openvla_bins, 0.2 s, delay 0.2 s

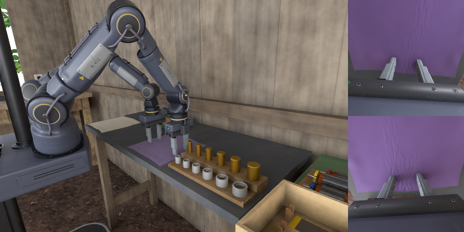R 27 136 820, 6 96 26, 77 -21 60, 48. L -91 105 959, 6 96 26, -77 21 -60, 44. Base. Camera 359, -6 -96 -26

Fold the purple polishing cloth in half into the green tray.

128 128 128 128 128 128 90 128 128 128 128 128 128 91 128 128 128
